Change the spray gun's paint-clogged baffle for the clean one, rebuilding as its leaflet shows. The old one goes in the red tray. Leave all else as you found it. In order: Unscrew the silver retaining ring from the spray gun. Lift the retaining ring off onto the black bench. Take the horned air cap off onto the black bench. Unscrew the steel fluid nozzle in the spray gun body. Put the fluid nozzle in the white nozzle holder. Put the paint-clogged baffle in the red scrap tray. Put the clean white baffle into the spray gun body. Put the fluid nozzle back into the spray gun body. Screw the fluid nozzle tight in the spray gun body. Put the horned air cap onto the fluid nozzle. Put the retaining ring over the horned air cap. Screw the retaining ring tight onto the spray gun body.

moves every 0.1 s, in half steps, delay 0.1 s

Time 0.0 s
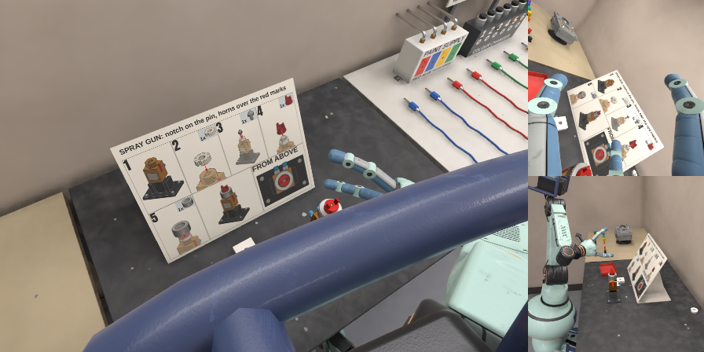C555 R528616317403507523520468593142t500418647i571541647m429541647e535570249

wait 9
Rt500501500i499500500m501500500
R496504498494496497500t500512500i490494500m510494500
R494508497487494493500
R490512497481490488500t500510499i491495499m509495499
R485514496476488483500t500507499i491495499m509495499
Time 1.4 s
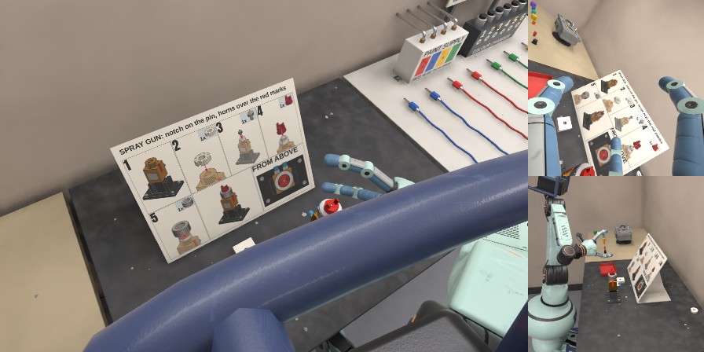C555 R527617317403510521517471594133t500426647i564537647m436537647e535570248

R485516494474488481500t500506500i490495500m510495500
R487516491474488481500t500505500i490494500m510494500
R489516493475490479500t500506500i489494500m511494500
R491516495477492476500t500507500i490494500m510494500
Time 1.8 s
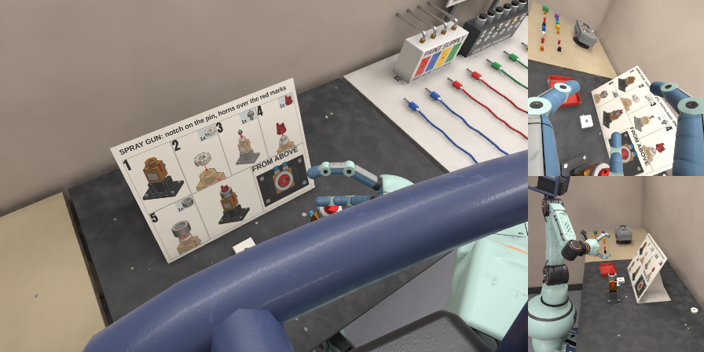C555 R524621315404527508505490599105t500436647i551530647m449530647e538570246

R493516493477492474500t500508500i490494499m510494499
R495516493477494474500t500509500i490494495m510494495
R496514496477496472500t500509500i496497499m504497499
R498514498479498472500t500509500i496497496m504497496
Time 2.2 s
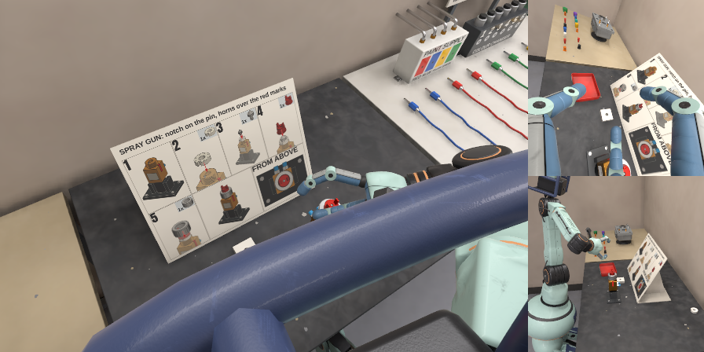C555 R523625313411545496499507600079t500446646i538522645m462522645e540569243

R500514500481500472500t500512495
R502514500482502470500t500504499i493496497m507496497
R504512502484502470500t500516498i480489492m520489492
R506510503486504469500t500504499i497499499m503499499
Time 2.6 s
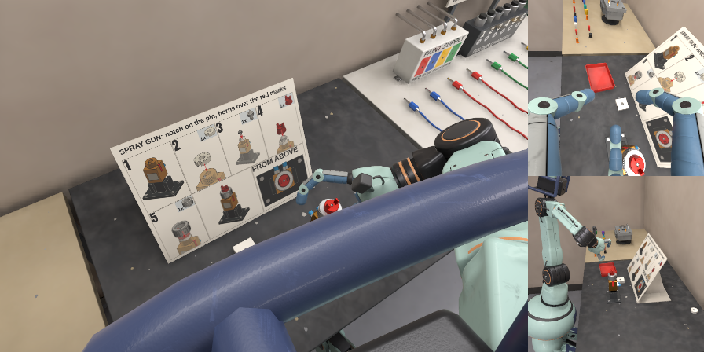C555 R523629313423562487502523597063t500458644i533519641m467519641e544568242

R507510507486506467500t500512496i491495497m509495497
R507508509488508467500t500495498i508504498m492504498
R510504513492510469500t500494498i510505502m491505502
R512502515496512468500
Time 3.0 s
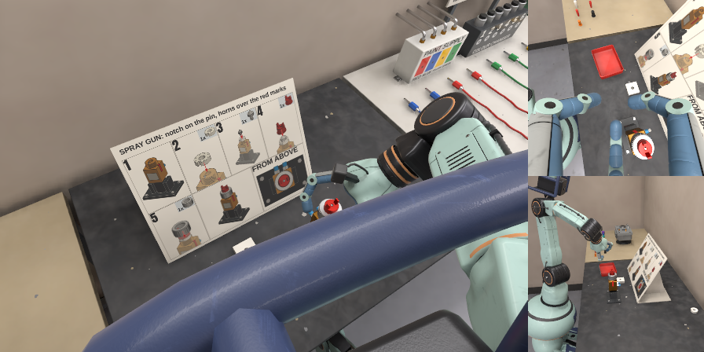C555 R525631314439577483513531594041t500468642i523513637m477513637e548568241

R510502517498514468500
R510502521498516468500
R511504527499518470500
R512506531499520472500
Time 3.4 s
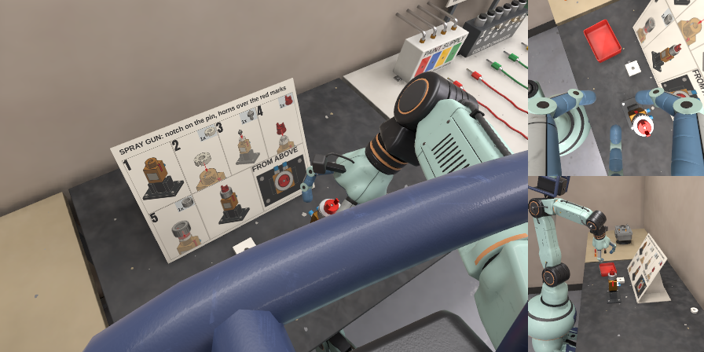C555 R528632317455588486527529592061t500461641i534519640m467519640e553567241

R512510533501520472500
R512512535501520472500
R510512535503522473500
R510512535505524473500
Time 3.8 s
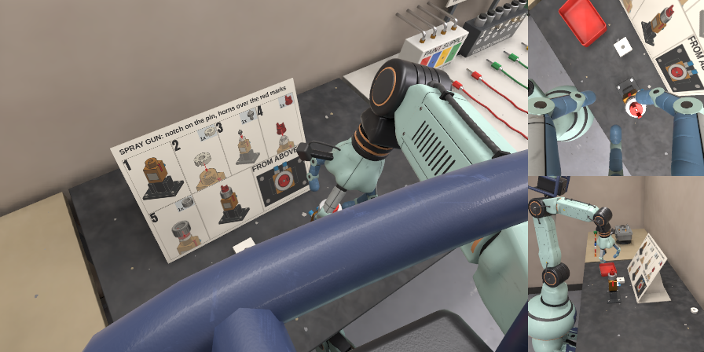C555 R531634325476597491549520585062t500461641i534519640m467519640e556566246

R512508533507524475500
R511508529507522477500
R512504521506518481500
R512502513505514487500
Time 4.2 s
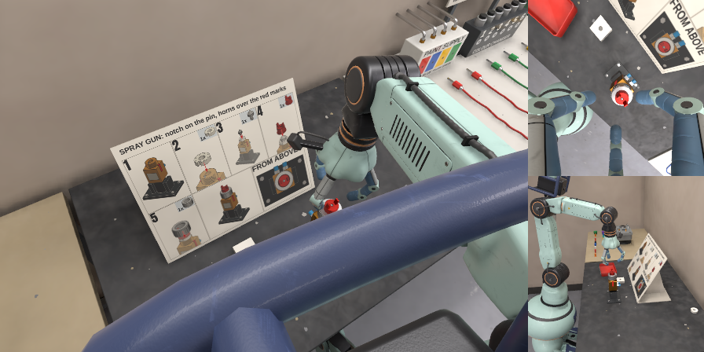C555 R534636332492600497564508576062t500461641i534519640m467519640e558565251

R507500505503508494500
hold
hold
hold
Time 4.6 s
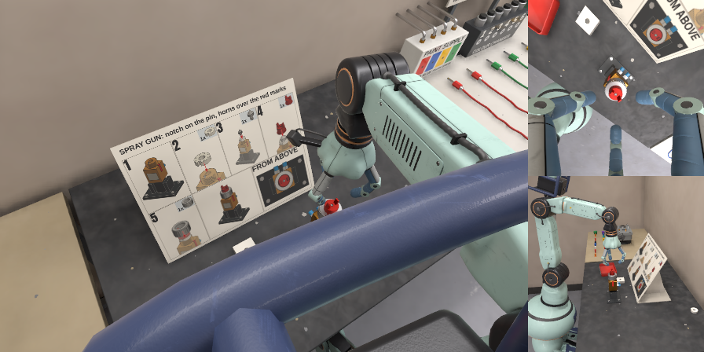C555 R536636335500600500571500571062t500461641i534519640m467519640e558565252

R502514500
R504530498
R506550497
R508564497
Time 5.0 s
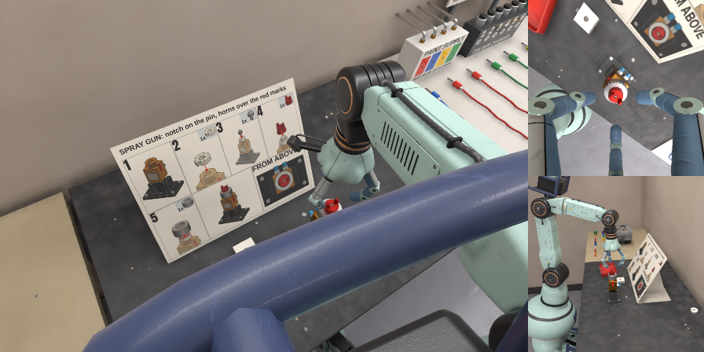C555 R536641335500600500571500571062t500461641i534519640m467519640e558565252

R506568497
R502564498
R500550500
R500536500
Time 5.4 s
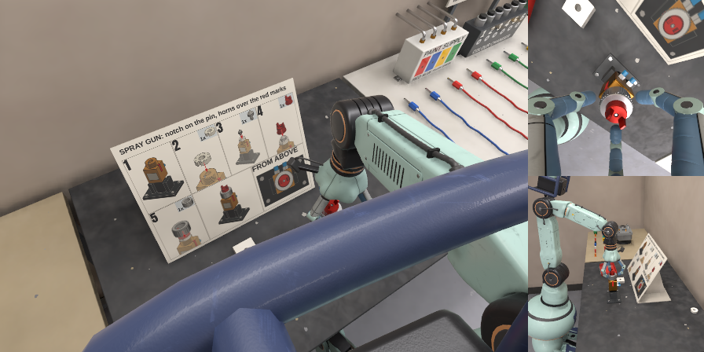C555 R537654334500600500571500571062t500461641i534519640m467519640e558565255

R500518500
hold
hold
Rt500503498i495498494m504498494
Rt500506494
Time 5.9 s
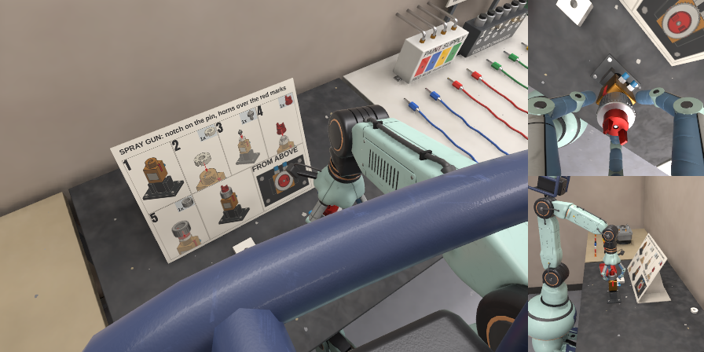C555 R537659334500600500571500571061t500461641i534519640m467519640e557565256

Ri496498494m504498494
Ri496498497m504498497
Rt500501498i496498498m504498498
Rt500501498i496498499m504498499
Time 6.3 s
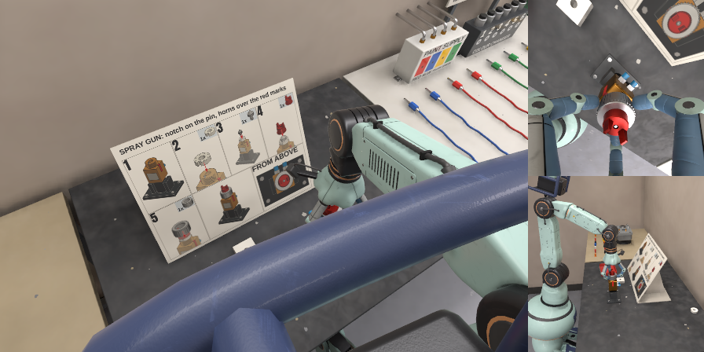C555 R537659334500600500571500571049t500467635i527516633m472516633e557565256

Rt500502498i501500500m499500500
Rt500503499m499501500
Rt500504500i501501500
Ri492496496m506496497
Rt500512495i480489489m518489490
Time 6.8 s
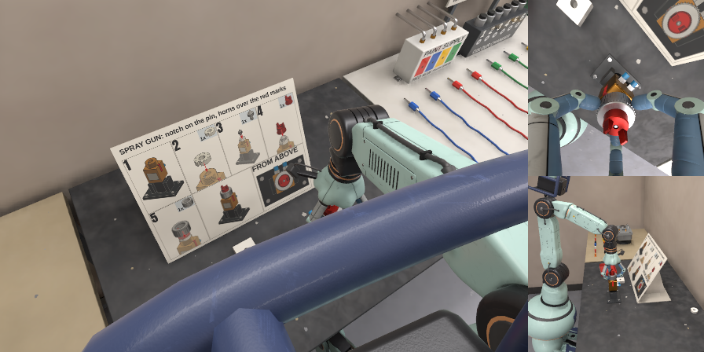C555 R537659334500600500571500571048t500469633i528516633m472516634e557565256

Rt500521488i472484479m527484480
R500500500500498500500t500523487i472483478m528484479
R500500498500482500500t500522487
R500500498500458500500
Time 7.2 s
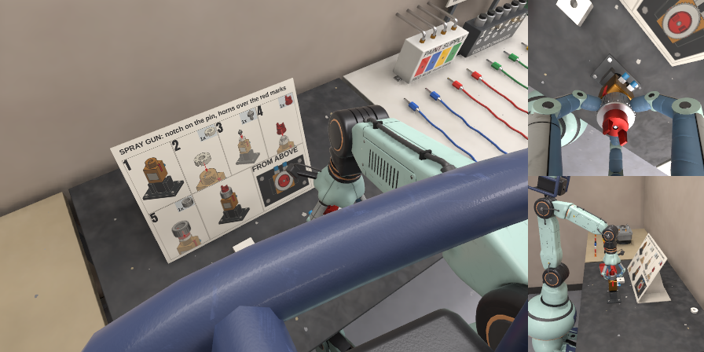C555 R537659334500600500570500571043t500470633i525515632m474514632e557565256

R502498498500428500500
R502498498500402500500
R502498498500390500500
R502498500500388500500
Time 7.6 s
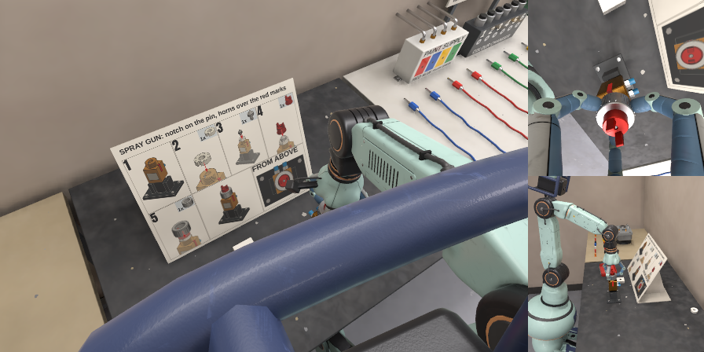C555 R537659334500600500527500596043t500471633i524515632m474514632e557565256

R502498500500390500500
R502498500500390500500
R500498500500390500500
R500498500500392500500
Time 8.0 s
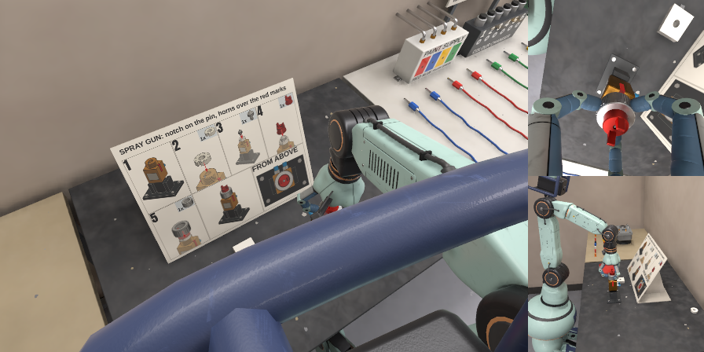C555 R537659334500600500445500584043t500471633i525515632m474514632e557565256

R500498500500390500500i474481478m528486480
R500498500500390500500
R500498500500390500500
R500500500500392500500
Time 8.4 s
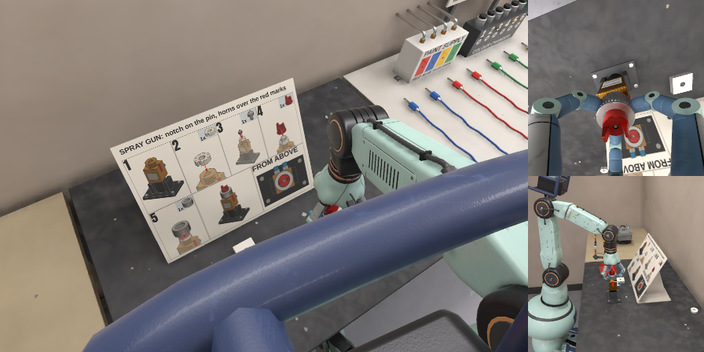C555 R537659334500600500401500516043t500470633i525515632m474514632e557565256

R500500500500390502500
R500498500500388502500
R500498500500390500500
R500500500500390500500
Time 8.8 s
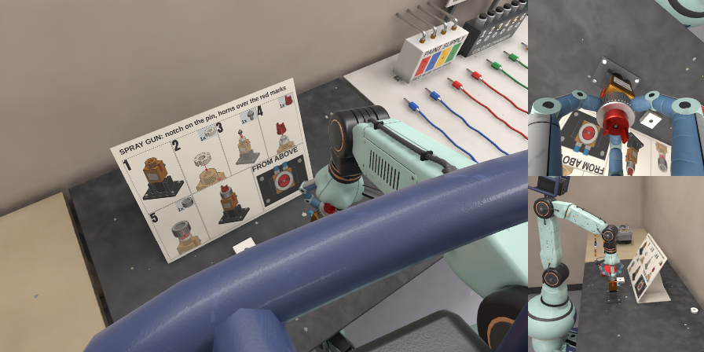C555 R537659334500600500415500447043t500470633i525515632m475514632e557565256

R500500500500390500500
R500498500500398500500
R500500500500438500500
hold
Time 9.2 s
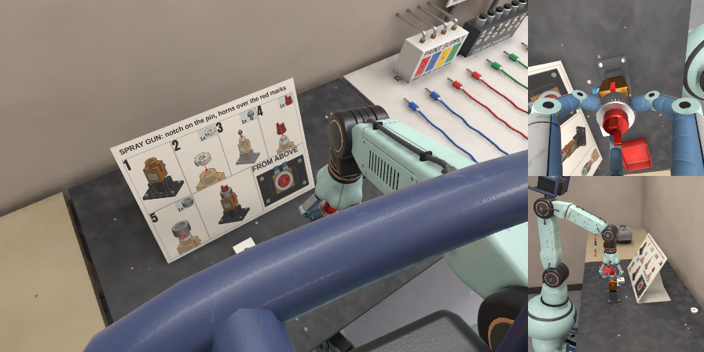C555 R537659334500600500492500400043t500470633i525515632m475514632e558565256

R500500500498496500500
hold
hold
R500500500500502500500t500517491i479485485m522488487
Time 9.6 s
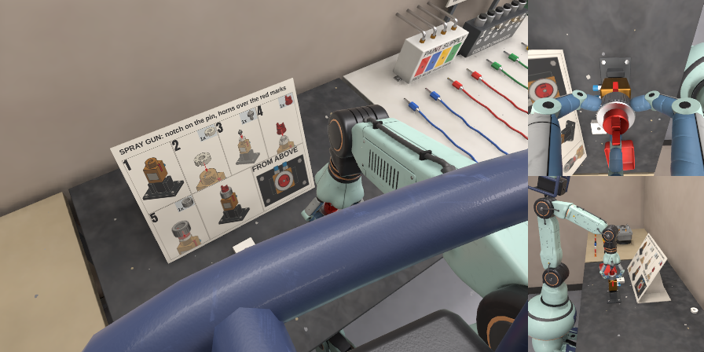C555 R537659334500600500502500400043t500470633i525515632m475514632e557565256

Rt500506497i492494496m508496496
Rt500499500i500501500m499500500
R500500500500508500500t500497500i502502500m497501500
R500500500500546500500t500495502i504502503m496502503
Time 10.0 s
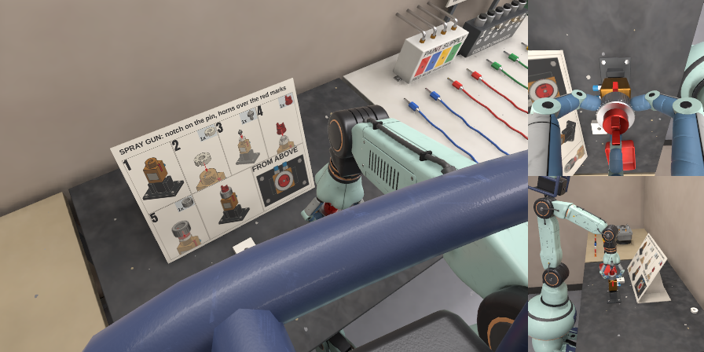C555 R537659334500600500501500400045t500469633i526515633m474515633e557565256

R500500500500584500500t500491507i508505509m492505509
R500500500500602500500t500494507m493504509
R500500500500604500500t500498504i503502504m497502504
R500500500500604500500
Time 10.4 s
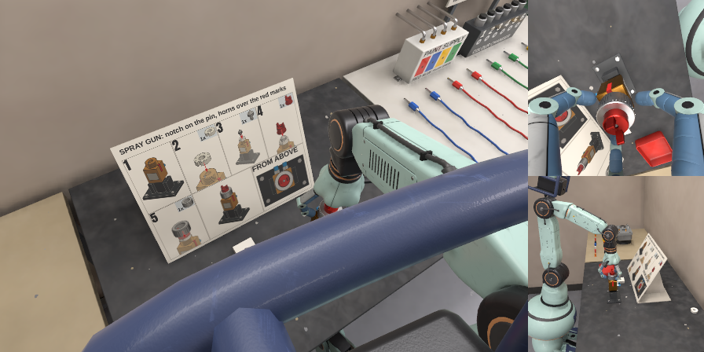C555 R537659334500600500450500414063t500461639i534520640m466520640e557565256

R500500500500606500500
R500500500500604500500
R500500500500604500500t500499500
R500500500500606500500t500499501
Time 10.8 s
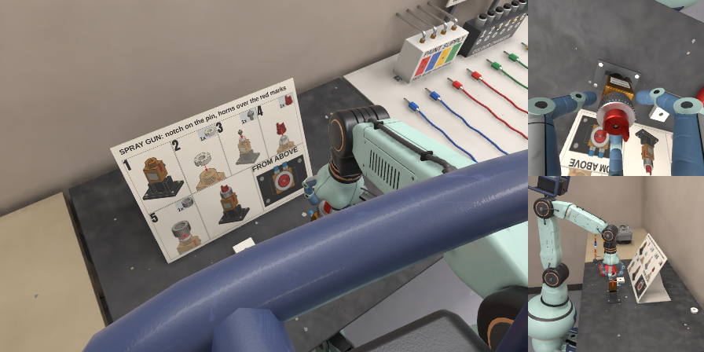C555 R537659334500600500403500475062t500462640i534520641m466519641e557565256

R500500500500604500500
R500500500500604500500
R500500500500602500500
R500500500500604500500
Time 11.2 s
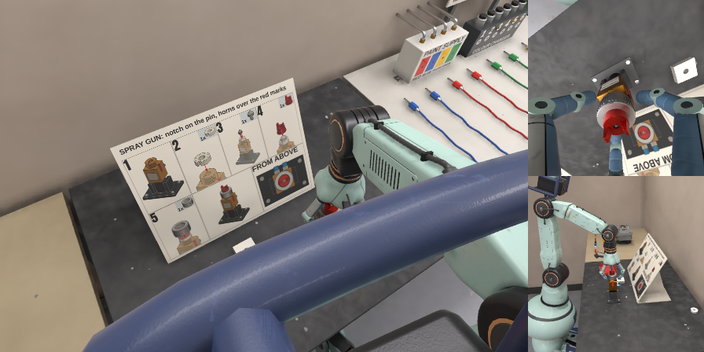C555 R537659334500600500415500553063t500461641i534520641m466519641e558565256

R500500500500604500500
R500500500500604500500
R500500500500604500500
R500500500500602500500
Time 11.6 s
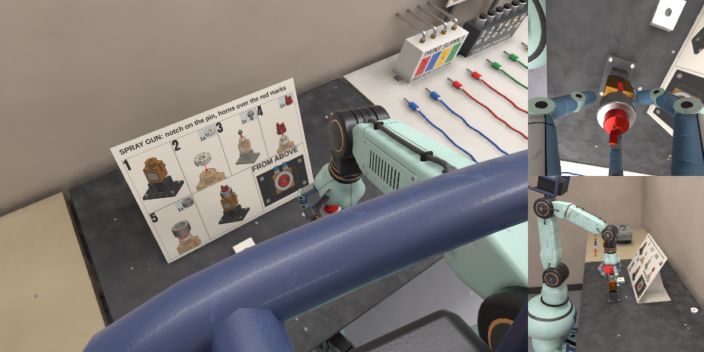C555 R537659334500600500469500595063t500461641i534520641m466519641e558565256

R500500500500604500500
R500500500500604500500
R500500500500604500500
R500500500500604500500
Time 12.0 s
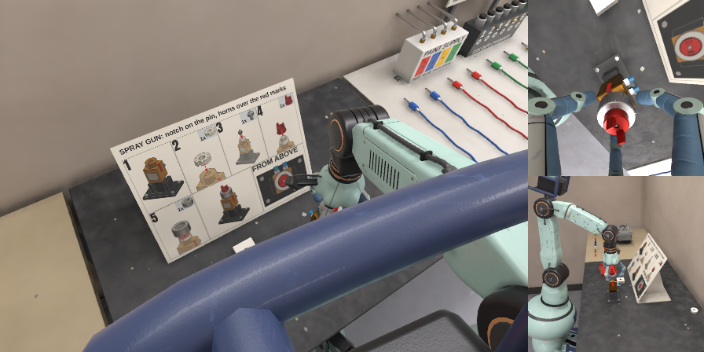C555 R537659334500600500555500584063t500461641i534520641m466519641e557565256

R500500500500604500500
R500500500500606500500
R500500500500604500500
R500500500500602500500
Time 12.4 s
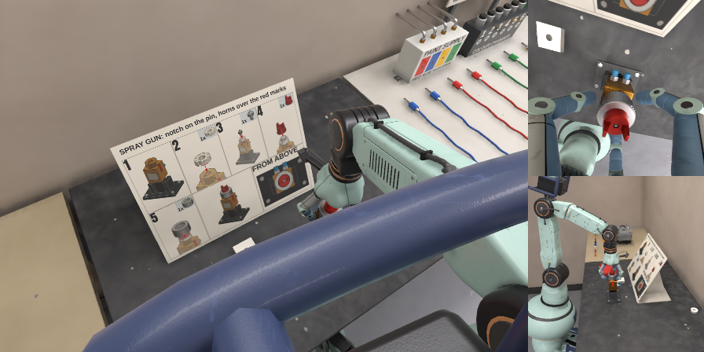C555 R537659334500600500598500519063t500461641i534520641m466519641e557565256

R500500500500598498500
R500500500500562498500
hold
R500500500502502500500
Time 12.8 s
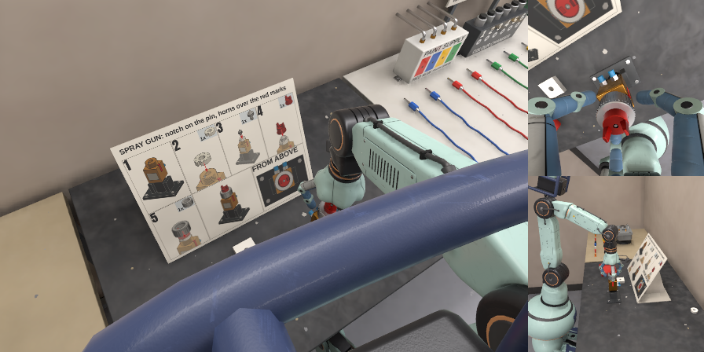C555 R537659334500600499589500455063t500461641i534520641m466519641e557565256

hold
hold
Rt500502498i495497494m505497494
Rt500505494
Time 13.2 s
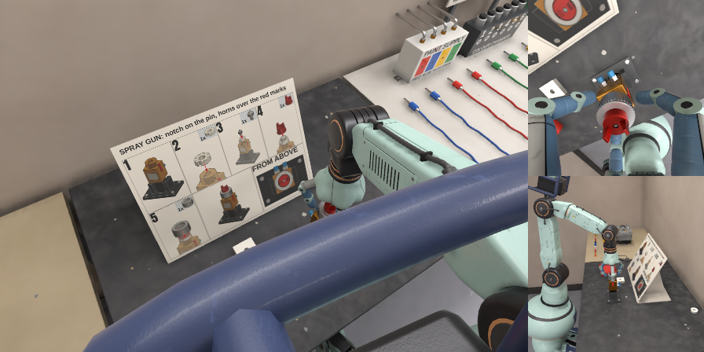C555 R537659334500600500589500454063t500461641i534520641m466519641e558565256

Ri496498494m504498494
Ri496498496m504498496
Rt500501498i496498498m504498498
Rt500502498i496498499m504498499
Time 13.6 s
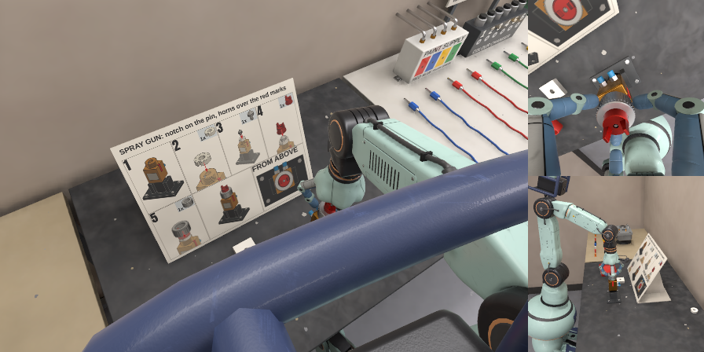C555 R537659334500600500589500454051t500466636i528517634m471516634e558565256

Rt500503498i501500500m499500500
R498498500t500503499m499501500
Rt500501500i499499499m502499499
R500500500t500505499i489494495m511494495
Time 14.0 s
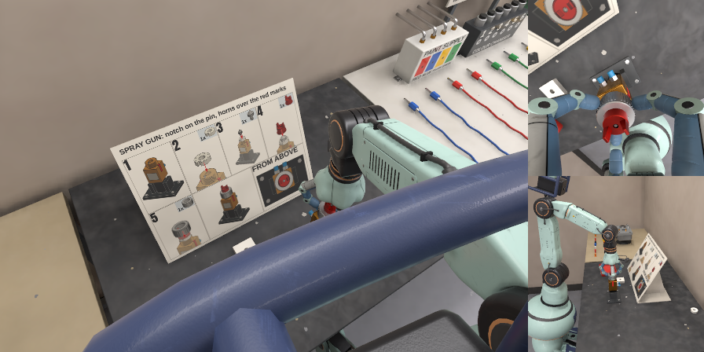C555 R538659334500600500589500454048t500468633i527516633m473516633e558565256

Rt500512496i480489489m519489489
Rt500517492i476486484m523487484
R498500500500492500500m522487485
R498498500500456500500i478488485
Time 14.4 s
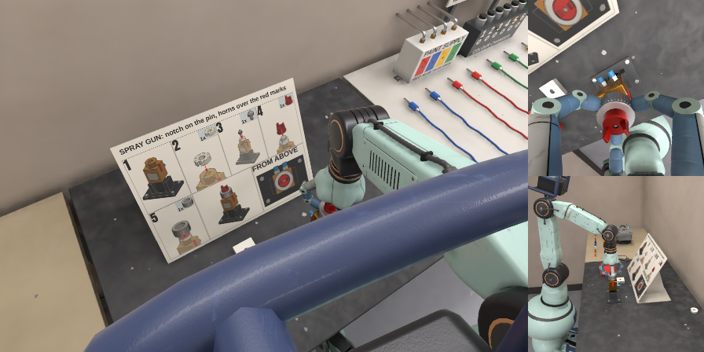C555 R538659334500600500589500455043t500470633i525515632m475515632e558565256

R500498500500416500500t500515493
R500498500500398500500m522488486
R498498500498396500500
R498498498500396500500
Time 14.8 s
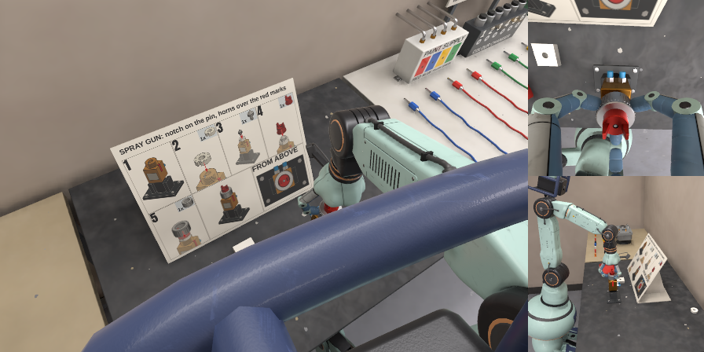C555 R537659334500600500599500516043t500470633i525515632m474515632e558565256

R500498498500396500500
R500498498500396500500
R500498500500394500500
R500498498500396500500
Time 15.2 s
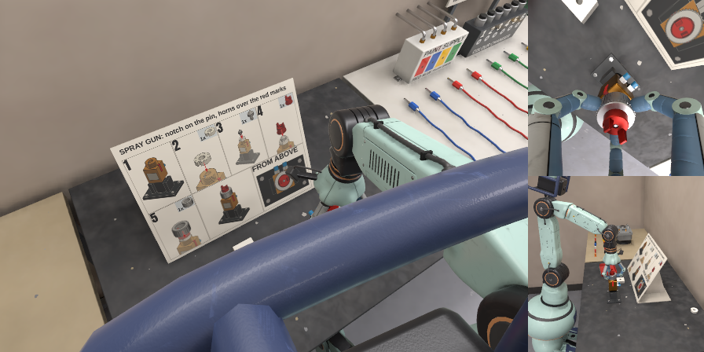C555 R537659334500600500558500582043t500470633i525515632m475515632e557565256

R500498498500396500500
R500498498500394500500
R500498500500396500500
R500498500500396500500
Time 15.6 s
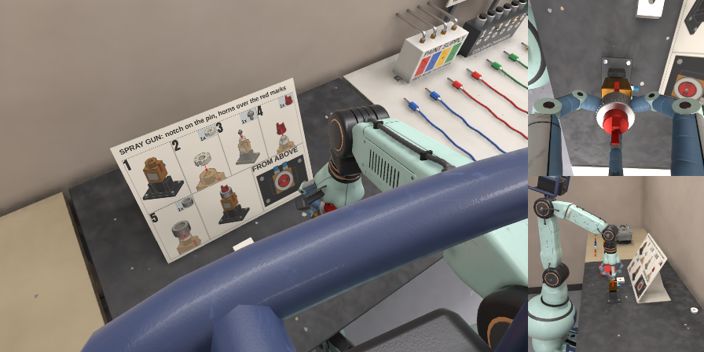C555 R537659334500600500482500598043t500470633i525515632m474515632e558565256

R500498500500394500500
R500498500500396500500
R500498500500394500500
R500498500500394502500
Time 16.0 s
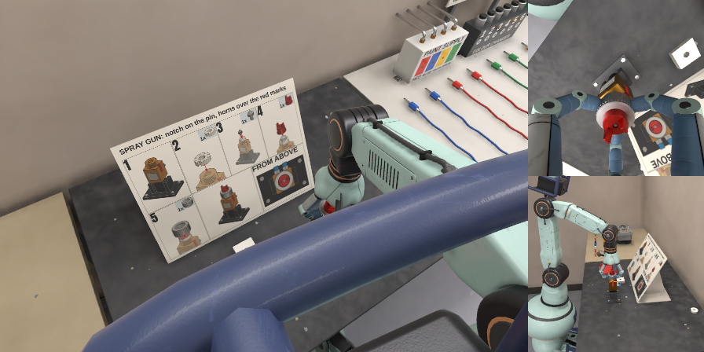C555 R537659334500600500417500555043t500470633i525515632m474515632e557565256

R500498500500396502500
R500498500500396500500
R500498500500394500500
R500498500500396500500
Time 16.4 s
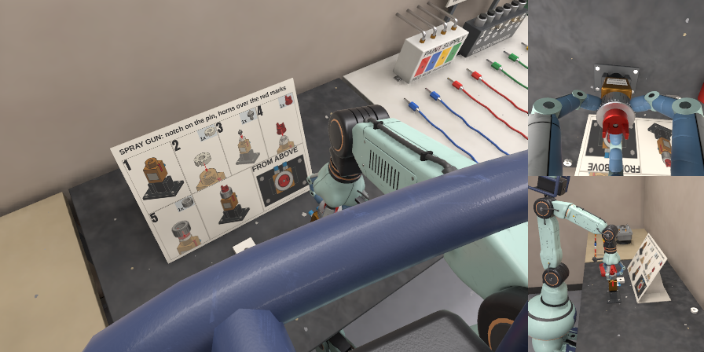C555 R537659334500600500401500488043t500470633i525515632m475515632e558565256

R500498500500394500500
R500498500500394500500
R500498500500394500500
R500498500498394500500
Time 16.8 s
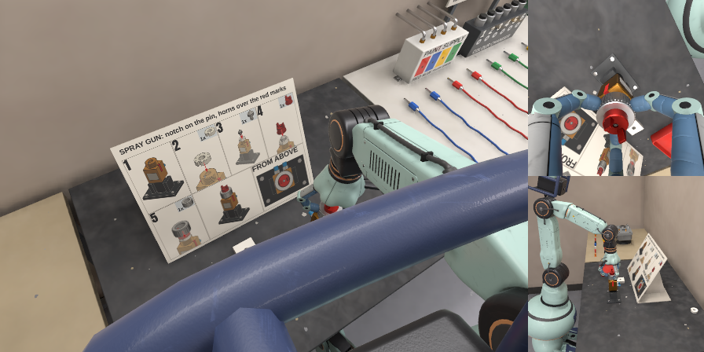C555 R537658334500600500448500415043t500470633i525515632m475515632e558565256

R500498500498404500500
R500498500500442500500
R500498500500478500500
Rt500516491i479487486m523489486
